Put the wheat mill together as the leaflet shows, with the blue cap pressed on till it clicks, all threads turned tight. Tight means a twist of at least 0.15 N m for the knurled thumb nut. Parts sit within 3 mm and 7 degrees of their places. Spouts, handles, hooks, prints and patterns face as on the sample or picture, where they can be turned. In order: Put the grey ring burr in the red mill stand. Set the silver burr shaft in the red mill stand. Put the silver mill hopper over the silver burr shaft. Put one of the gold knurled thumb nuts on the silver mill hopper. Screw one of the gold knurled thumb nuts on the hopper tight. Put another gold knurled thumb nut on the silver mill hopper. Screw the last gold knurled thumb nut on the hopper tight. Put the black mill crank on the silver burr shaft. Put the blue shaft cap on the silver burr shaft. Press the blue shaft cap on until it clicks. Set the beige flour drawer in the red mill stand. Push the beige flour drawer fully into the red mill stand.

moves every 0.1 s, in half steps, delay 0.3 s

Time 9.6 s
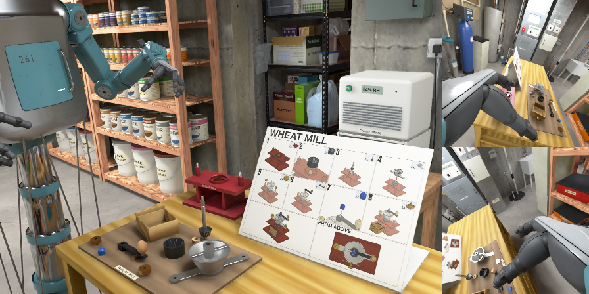C517 R388549457578557525506533406096t515488623i521606624m504606625e288550491 L443549589468557424406491532096t515512623i521394624m504394625e380552668

hold
R501500502
R508502504
R518502512501498502500e514498488
R531504520505496504500e521494478
R541508528506494505500e528492471
R547512533505492507500e536490468
R551514538501492509500e540488463
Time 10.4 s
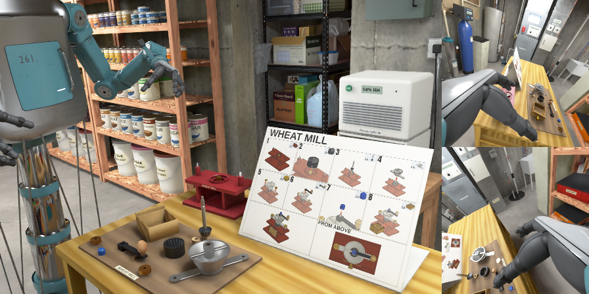C517 R390550459577558526506533406096t515488623i521606624m504606625e291550489 L443549589468557424406491532096t515512623i521394624m504394625e380552668

R550516541499494513500e545482459
R548518537499496516500e547476455
R542522532495498518500e549470454
R533526523491500518500e546466454
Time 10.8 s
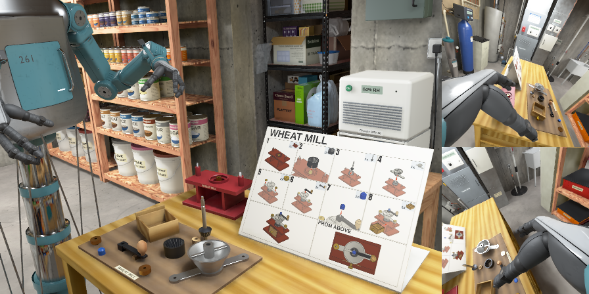C517 R400552466573561531509536407096t515488623i521606624m504606625e299547481 L443549589468557424406491532096t515512623i521394624m504394625e380552668

R524528513488504518500e541462454
R513528501484506519500e536458458
R504528488481510518500e533456460
R496524476480512516500e525456463
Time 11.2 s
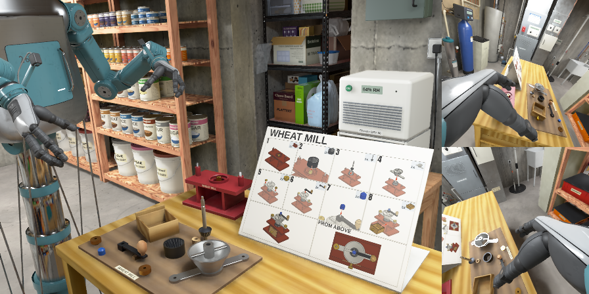C517 R408558472564571528505532406096t515488623i521606624m504606625e309540472 L443549589468557424406491532096t515512623i521394624m504394625e380552668

R490520468479512515500e523456467
R485516461477514513500e517458471
R483514461481514511500e513464476
R484510463481512508500e509470482
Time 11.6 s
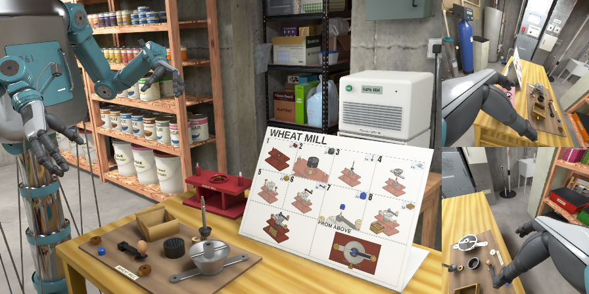C517 R408563469556582513495519402096t515488623i521606624m504606625e315531464 L443549589468557424406491532096t515512623i521394624m504394625e380552668

R484506467485510506500e507476485
R487502475489508505500e503482491
R493500486e501490494
R497500495498502501500e501496497
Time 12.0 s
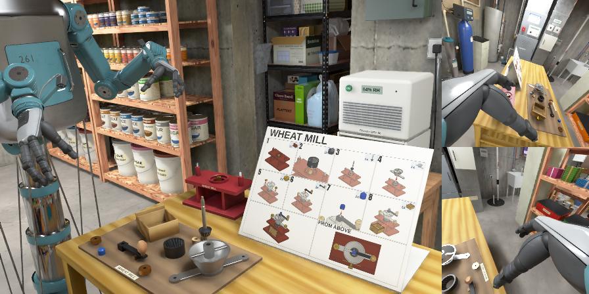C517 R405566460551586496485504401096t515488623i521606624m504606625e317525460 L443549589468557424406491532096t515512623i521394624m504394625e380552668

hold
hold
hold
B502502500
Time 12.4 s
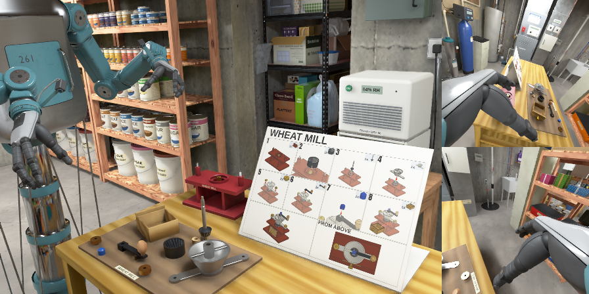C517 R403566457549587491481500402096t515488623i521606624m504606625e317523459 L443549589468557424406491532096t515512623i521394624m504394625e380552668

B507508500
B516518500
B525528500
B533536500
B538542500
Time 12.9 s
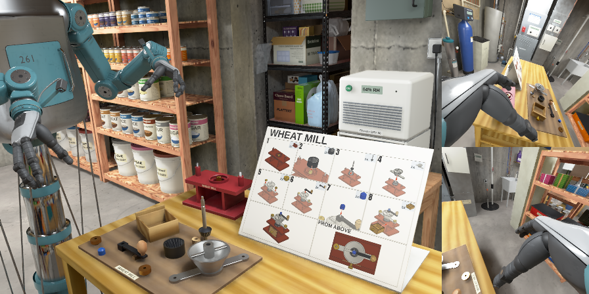C517 R405566458549587491481501402096t515488623i521606624m504606625e322523461 L445548589468557424406491532096t515512623i521394624m504394625e384552670

B541545500
B541546500
B540545500
B536541500
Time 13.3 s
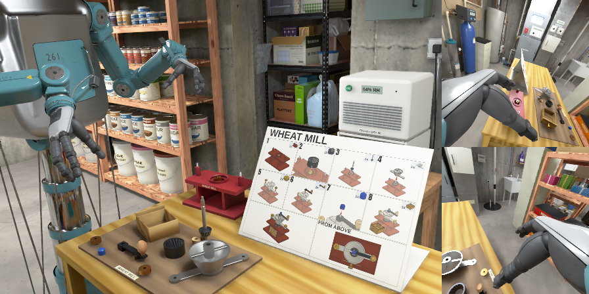C517 R426566466549587491481500402096t515488623i521606624m504606625e343523470 L466549598468557424406491532096t515512623i521394624m504394625e406552679

B531534500
B524526500
B515517500
B506508500
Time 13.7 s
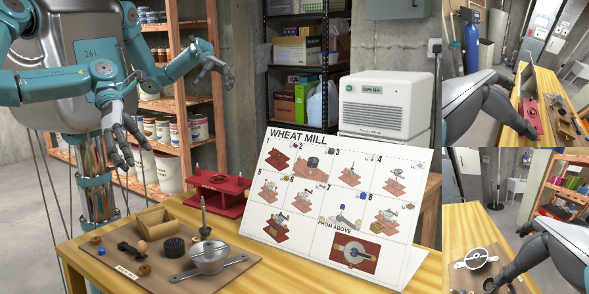C517 R450566476549587491481500402096t515488623i521606624m504606625e366523479 L490549608468557424406490532096t515512623i521394624m504394625e428552688

hold
hold
hold
hold
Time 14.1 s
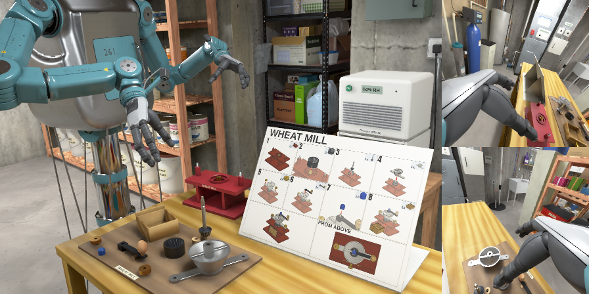C517 R458566480549587491481500402096t515488623i521606624m504606625e371523482 L498549611468557424406490532096t515512623i521394624m504394625e434552690

hold
hold
hold
hold
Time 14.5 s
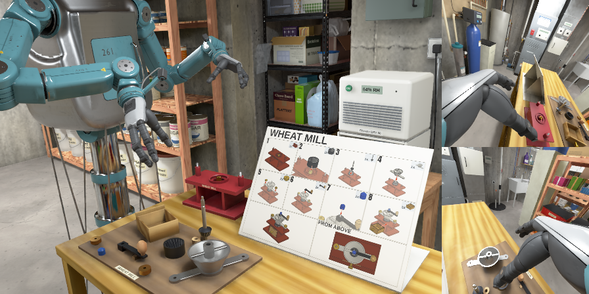C517 R457566479549587491481500402096t515488623i521606624m504606625e371523481 L497549611468557424406491532096t515512623i521394624m504394625e434552690

hold
hold
R500506500e496516505 L500506500
R500516500e494538512 L500516500e504508512
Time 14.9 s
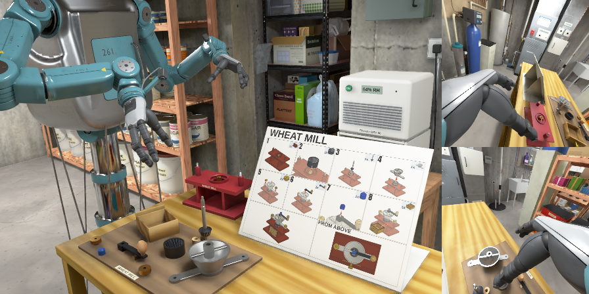C517 R457566479549587491481500402096t515488623i521606624m504606625e371523481 L497549611468557424406491532096t515512623i521394624m504394625e434552690

R500530500e494558516 L500528500e506516520
R500540500e493570517 L500540500e506526520
R500550500e492578520 L500550500e501534516
R500554500e493578522 L500554500e500536514
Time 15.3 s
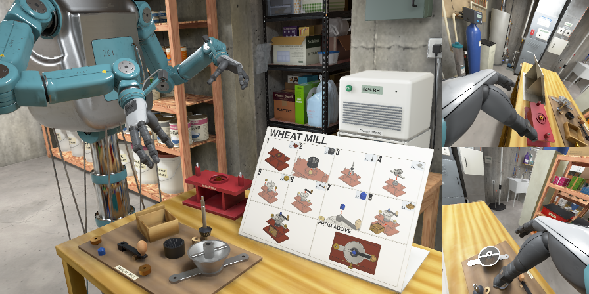C517 R457569479549587491481500402096t515488623i521606624m504606625e370530484 L497551611468557424406491532096t515512623i521394624m504394625e435554692

R500552500e496572519 L500552500e501536512
R500548500e496566515 L500548500e501536509
R500542500e498560511 L500542500e503536508
R500540500e498560511 L500540500e506536508
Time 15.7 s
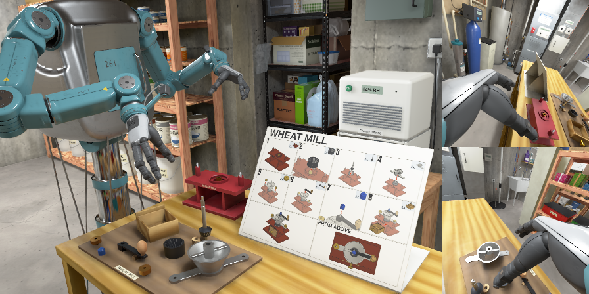C517 R457579479549587491481500402096t515488623i521606624m504606625e369546488 L497562611468557424406491532096t515512623i521394624m504394625e435562695

R501542502e499562513 L500542500e506538508
R501546502e500564514 L500544500e503538508
R500546500e500562514 L500544500e503538508
R500544500e500562514 L500544500e503536508
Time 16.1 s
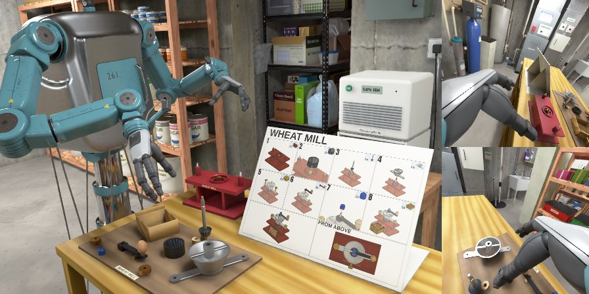C517 R457588479549587491481500402096t515488623i521606624m504606625e369559490 L497571611468557424406491532096t515512623i521394624m504394625e435569697

R500542500e500562514 L500542500e505536507
R500542500e500562517 L500542500e505536507
R500542500e501564519 L500542500e504536509
R500544500e501568523 L500544500e504536509
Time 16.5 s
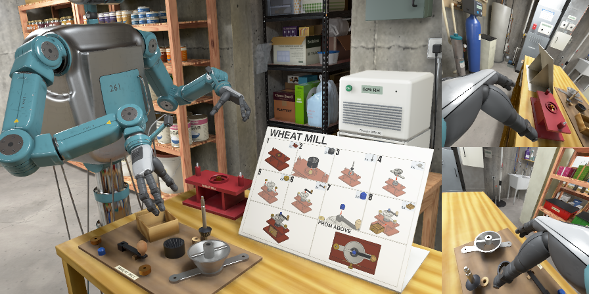C517 R457598479549587491481500402096t515488623i521606624m504606625e368572493 L497580611468557424406491532096t515512623i521394624m504394625e436577699

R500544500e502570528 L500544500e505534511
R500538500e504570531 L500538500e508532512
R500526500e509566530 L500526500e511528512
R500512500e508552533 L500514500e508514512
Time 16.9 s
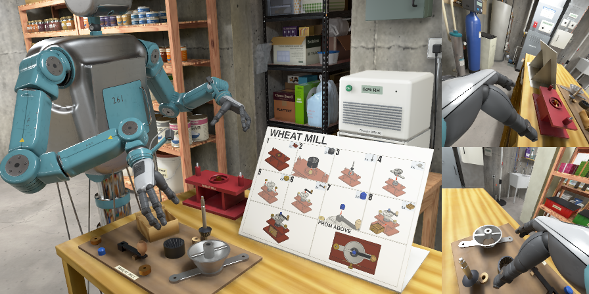C517 R457607479549587491481500402096t515488623i521606624m504606625e368586498 L497589611468557424406491532096t515512623i521394624m504394625e437585701

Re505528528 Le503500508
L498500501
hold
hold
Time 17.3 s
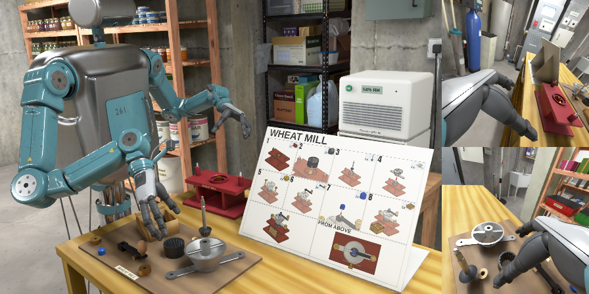C517 R457611479549587491481501402096t515488623i521606624m504606625e370596504 L497594611468557424406491532096t515512623i521394624m504394625e439588703

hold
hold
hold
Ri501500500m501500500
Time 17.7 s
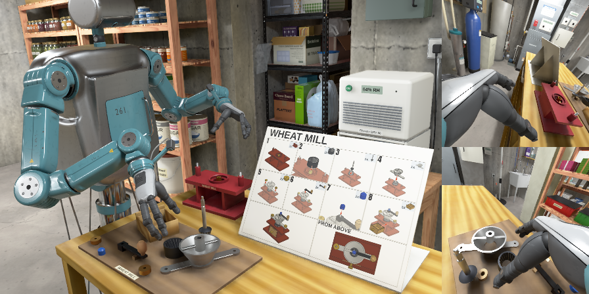C517 R457611479549587491481500402096t515488623i521606624m504606625e370596505 L497594611468557424406491532096t515512623i521394624m504394625e438588703

Ri502500500m502500500
Ri502500500
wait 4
R502508499t500502501i500494501m500497500
R503516498498500501500t500508501i500489501m500492500
R502528499t500512501i501486500m500488500
R500534500t500513501i501488500m500488500
R498530501i500495500m500488500
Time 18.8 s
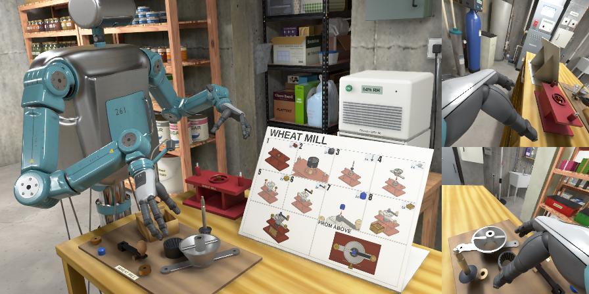C517 R457612479549587491481500402096t515489623i523601625m506604625e370596505 L497594611468557424406491532096t515512623i521394624m504394625e438588703

R500522500i500496500m501495500
R501512502502500499500t500503498i500498500m501496500
Rt500499500i500496500m500497500
Rt500515500i499490500m500489499
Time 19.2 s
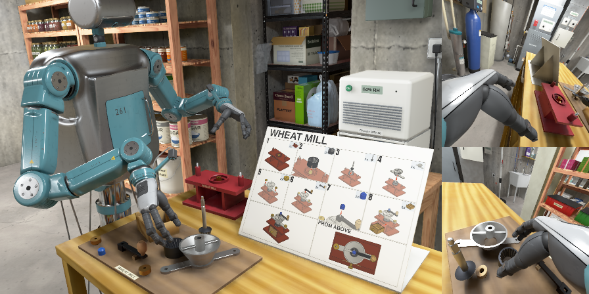C517 R457618479549587490481499402070t515504626i524588625m506589625e368597507 L497594611468557424406491532096t515512623i521394624m504394625e438588703

Rt500503500i500501500m500499500
Rt500512499i500497500m500496499
R499504498t500495499i500505500m500505500
R499510498i500503500
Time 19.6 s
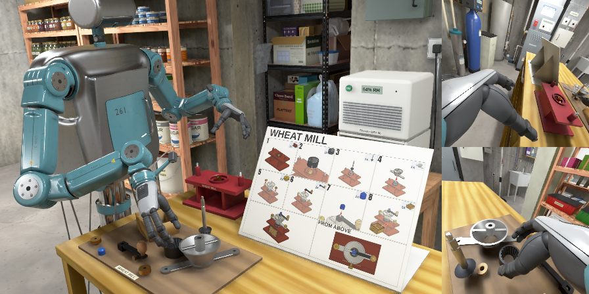C517 R458619479549587491481500402055t515511625i523581625m506582625e368598507 L497594611468557424406491532096t515512623i521394624m504394625e438588703

R499520498
R500530500
R500530500
R500524500
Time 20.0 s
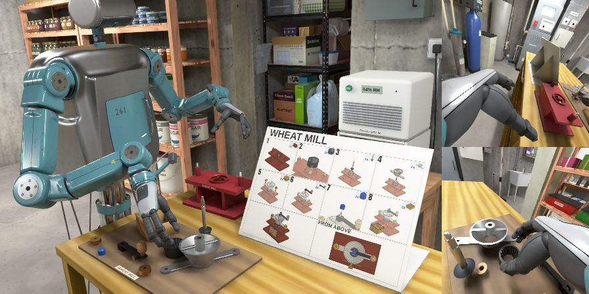C517 R457621479549587491481500402062t515509624i524585625m507586625e367598507 L497594611468557424406491532096t515512623i521394624m504394625e438588703

R500516500
hold
hold
hold
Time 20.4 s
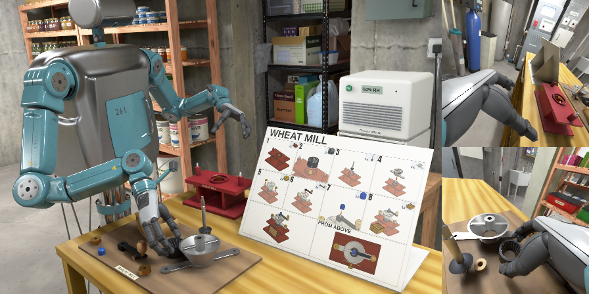C517 R457626479549587491481500402064t515507624i524586625m507586625e366599509 L497594611468557424406491532096t515512623i521394624m504394625e438588703

Rt500507500i500495500m500495500
hold
Ri500495500m500495500
Rt500504500i500495500m500495500
Rt500504500i500495500m500495500
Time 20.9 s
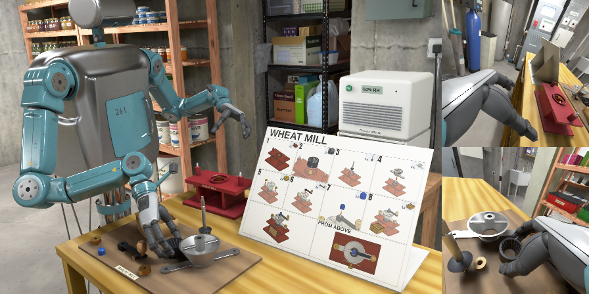C517 R457627479549587491481500402058t515511624i524583625m507584625e366599509 L497594611468557424406491532096t515512623i521394624m504394625e438588703

Rt500504500i500499500m500495500
Rt500499500m500500501
Rt500509499i500495499m500497499
Rt501519497i499489499m500492498
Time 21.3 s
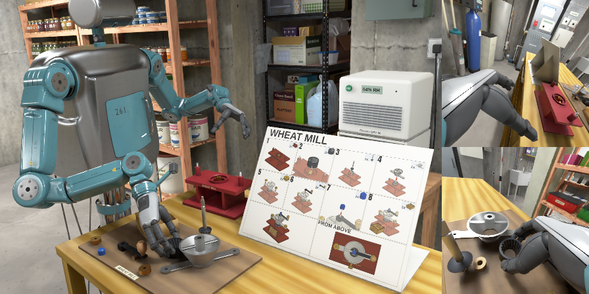C517 R457627479549587491481500402047t515517624i524578625m507578625e366599509 L497594611468557424406491532096t515512623i521394624m504394625e438588703

Rt502526495i499486498m499488497
R500492500
R500478500t502526494i498485498m500487497e501494487
R505460514499498498500
R512444535499496498500
R522436563498488501500
R528438583498476501500
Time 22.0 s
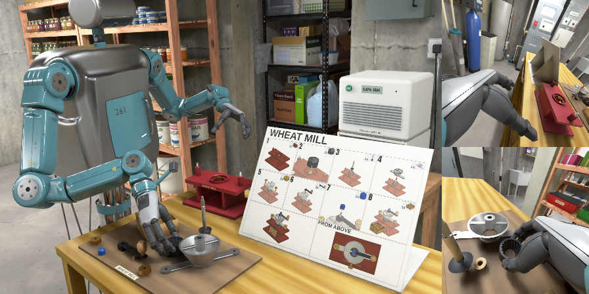C517 R458624479549587491481500402044t515518624i524577626m506577625e367598507 L497594611468557424406491532096t515512623i521394624m504394625e438588703

R534448595497468499500e533502506
R537456599497464499500e536502507
R538462600498462501500e541504510
R539466602500464500500e547504516
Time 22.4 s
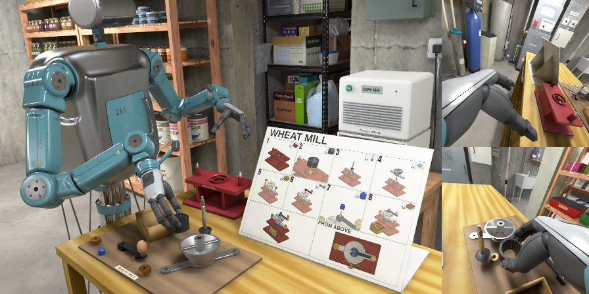C517 R462612493550587496493499400044t515517624i524577626m506577625e374599509 L497594611468557424406491532096t515512623i521394624m504394625e438588703

R542470603502464499500e550502519
R544474603502464499500e553502524
R544478603502462499500e553500527
R547484604503462501500e554498529
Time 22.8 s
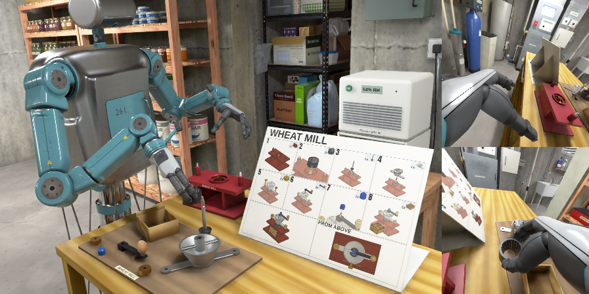C517 R470604515549587507519497402044t515517624i524577626m506577625e384599512 L497594611468557424406491532096t515512623i521394624m504394625e438588703

R548492598503464501500e550496531
R545502590503468501500e544496528
R535512568503474501500
R520520540501484502500
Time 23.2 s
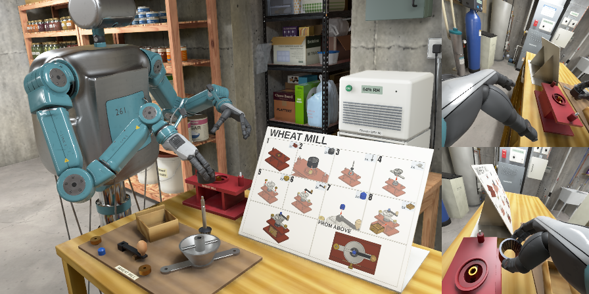C517 R480600537545587521544499410044t515517624i524577626m506576625e395599519 L497594611468557424406491532096t515512623i521394624m504394625e438588703

R507518514500492500500
R501510502
R499502498502500499500
hold
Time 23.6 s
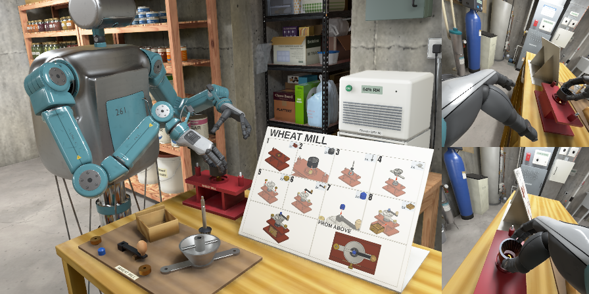C517 R486603550540587528558500419044t515517624i524577626m506576625e398599522 L497594611468557424406491532096t515512623i521394624m504394625e438588703

hold
R501502497501500502500
R499508496499500503500t504527493
R498512497
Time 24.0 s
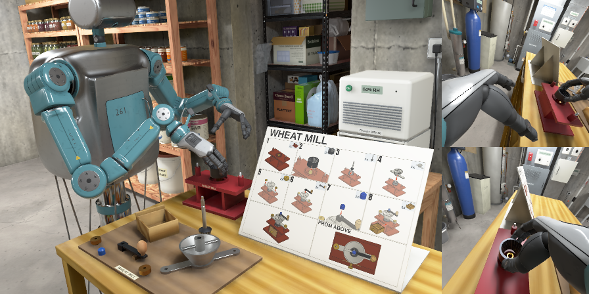C517 R486604550541587529558500419044t515517624i524577626m506576625e398599521 L497594611468557424406491532096t515512623i521394624m504394625e438588703

R497514499
R500512500
R500510500
R500506500
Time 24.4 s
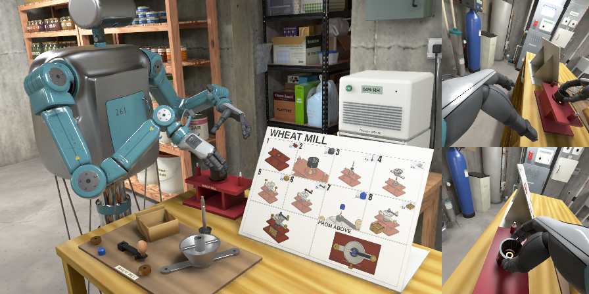C517 R486606549540587529558500419044t516518624i524577626m506577625e397600521 L497594611468557424406491532096t515512623i521394624m504394625e438588703

hold
hold
R500496500
R500494500t501526494i499485497
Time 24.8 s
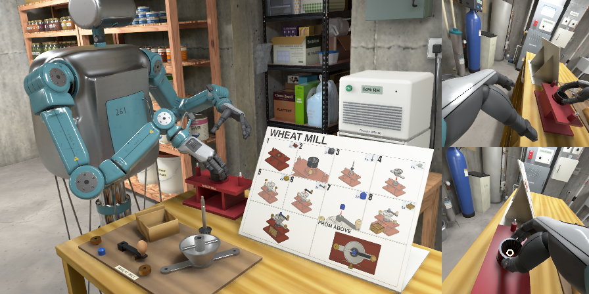C517 R486608549540587529558500419044t516518624i524577626m506577625e396600521 L497594611468557424406491532096t515512623i521394624m504394625e438588703

R500490500
R500490500
R500492500 L500500500
hold
hold
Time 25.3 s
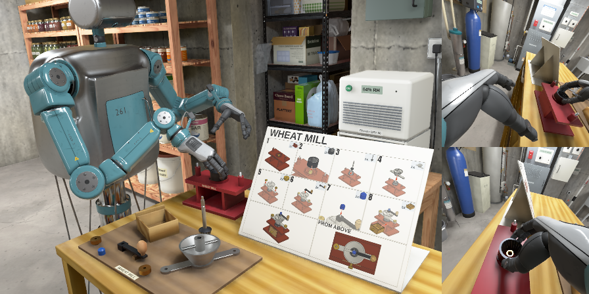C517 R486607549540587529558500419044t515517624i524577626m506577625e397600521 L497594611468557424406491532096t515512623i521394624m504394625e438588703

hold
R500498500496500505500
R502498499493500507500t504527493i498486497
R504502499492500506500
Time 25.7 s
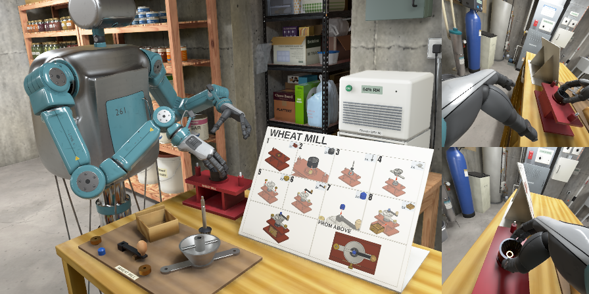C517 R486606549540587529558500419044t515517624i525577626m506577625e397600522 L497594611468557424406491532096t515512623i521394624m504394625e438588703

R504506499495500503500
R502510499
R502514499498500501500
R501510497
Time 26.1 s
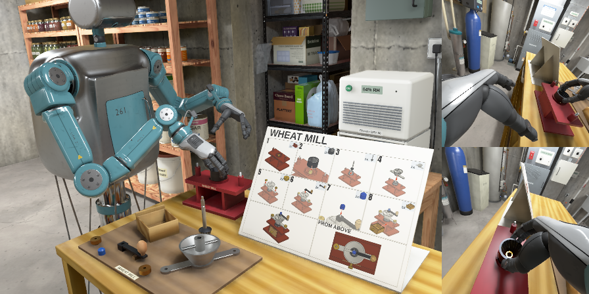C517 R486607549536590525559499419044t515517624i524576625m506576625e400599522 L497594611468557424406491532096t515512623i521394624m504394625e438588703

hold
hold
R502504499t501521496i499490499m500492498
Rt500507499i499497499m500497499
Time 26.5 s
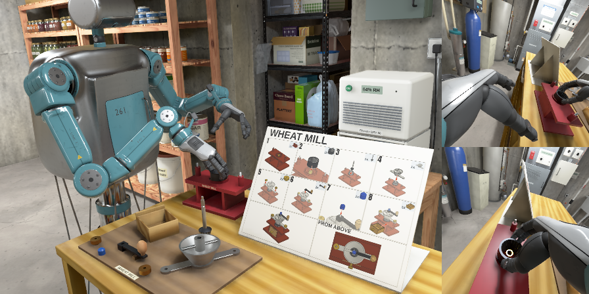C517 R486608549536590525559499419044t517516624i524576625m506575625e399599522 L497594611468557424406491532096t515512623i521394624m504394625e438588703

Rt500499500i500501500m500501500
Rt500499500i500501500m500501500
Rt500499500i500502500m500502500
Rt500499500i500503500m500503500
Rt500495500i500506500m500506500
Rt499494500m500506500
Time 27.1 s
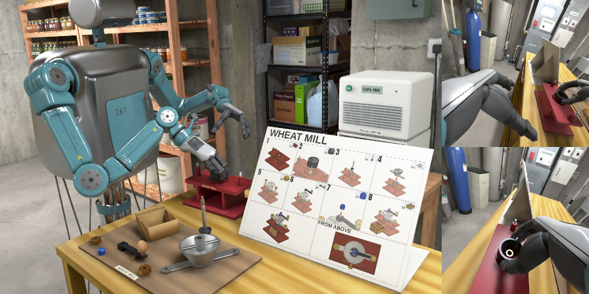C517 R486609549536590525559499419049t516513624i524578625m506577625e399599522 L497594611468557424406491532096t515512623i521394624m504394625e438588703

Rt499496500
Rt499499500
Rt499501500m500501500
hold
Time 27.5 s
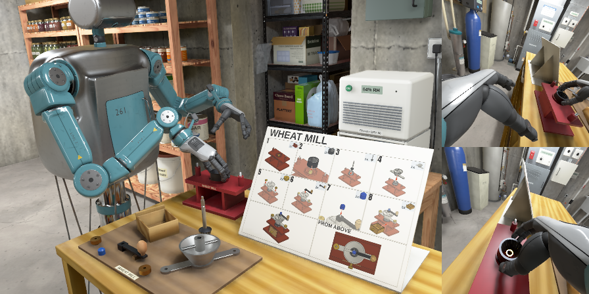C517 R486609549536590524559499419060t515508624i524584625m507584625e399599522 L497594611468557424406491532096t515512623i521394624m504394625e438588703

hold
R500486500
R502472499
R501460487498494504500e523482484
R497454468494488509500
R493456437489482512500
